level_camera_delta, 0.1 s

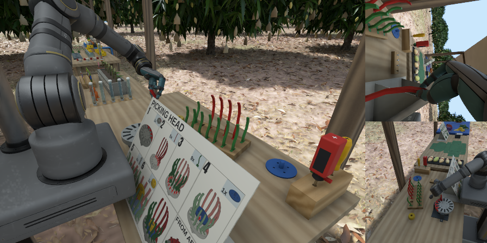R -96 241 660, -3 75 -66, 88 -29 -37, 0, tips 13 30 104, 14 46 105, 5 38 53. Base. Camera 479, 0 46 89, 100 0 0

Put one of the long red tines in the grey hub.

R500505500500500500500t501508497i502493497m500500500 B500500500
